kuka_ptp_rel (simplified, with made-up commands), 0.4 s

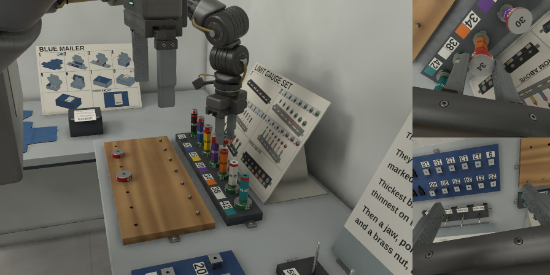R joints 134 27 -89 142 -68 39 -146, 312 -154 386, 0 0 -100, 0 100 0, 110. L joints 98 15 -118 78 -66 12 89, 594 167 126, 0 0 -100, 91 42 0, 33. Torso joints 843. Base. Camera 172 -652 540, 37 83 -41, 92 -40 3

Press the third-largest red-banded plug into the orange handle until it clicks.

R: PTP_REL {A1 0.02, A2 -0.05, A3 0.03, A4 0.00, A5 0.02, A6 0.02, A7 0.07}
L: PTP_REL {A1 -0.65, A2 -0.16, A3 -0.09, A4 -0.30, A5 0.35, A6 -0.44, A7 -0.05}
L: GRIP(0.0)
